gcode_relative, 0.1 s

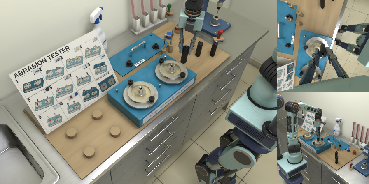R 402 97 238, 0 -1 -100, -87 -50 1, 27. Base. Camera -91 887 1002, 46 -46 -76, -70 -72 1

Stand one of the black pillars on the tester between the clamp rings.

G91 G1 X0.8 Y23.9 Z3.2 A0.0 B0.0 C0.0 S0.0
